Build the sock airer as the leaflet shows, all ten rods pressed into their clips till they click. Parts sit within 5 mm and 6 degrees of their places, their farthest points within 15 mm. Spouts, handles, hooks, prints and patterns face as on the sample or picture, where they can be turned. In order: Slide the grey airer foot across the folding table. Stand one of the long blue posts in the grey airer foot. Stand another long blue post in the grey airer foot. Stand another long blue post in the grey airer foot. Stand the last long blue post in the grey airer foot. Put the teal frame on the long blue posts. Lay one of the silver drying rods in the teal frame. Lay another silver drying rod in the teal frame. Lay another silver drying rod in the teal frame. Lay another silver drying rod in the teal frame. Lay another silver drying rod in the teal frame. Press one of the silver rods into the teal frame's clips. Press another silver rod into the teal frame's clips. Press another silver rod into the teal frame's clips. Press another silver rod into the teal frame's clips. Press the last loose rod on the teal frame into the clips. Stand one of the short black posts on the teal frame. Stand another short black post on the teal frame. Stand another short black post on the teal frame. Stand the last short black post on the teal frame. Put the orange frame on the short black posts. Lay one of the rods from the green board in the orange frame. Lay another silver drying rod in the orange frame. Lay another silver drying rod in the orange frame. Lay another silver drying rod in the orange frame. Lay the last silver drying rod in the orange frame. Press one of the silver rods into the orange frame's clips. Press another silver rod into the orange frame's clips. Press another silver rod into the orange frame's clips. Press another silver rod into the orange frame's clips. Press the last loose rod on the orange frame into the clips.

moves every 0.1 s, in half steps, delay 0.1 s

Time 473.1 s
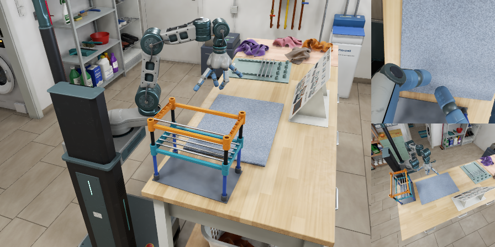C533 R536673589499600500558500418014t500483657i624500638m500516657r376500638e465616587

R525570590499468497500
R526568588500468500500
R527568587500470500500
R528568588501470498500
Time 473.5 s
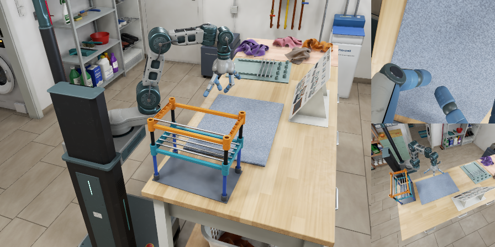C533 R541687608499600500575500434014t500483657i624500638m500516657r376500638e473619595

R528568588501468498500
R528568588501468498500
R528568588501468498500
R527566587501470498500
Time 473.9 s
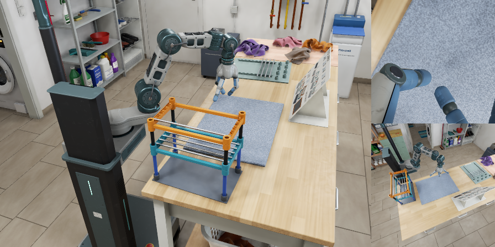C533 R548702626499600499588500452014t500483657i624500638m500516657r376500638e482625605

R525562581501472498500
R521550567503476499500
R516538548503482499500
R509520524501490498500
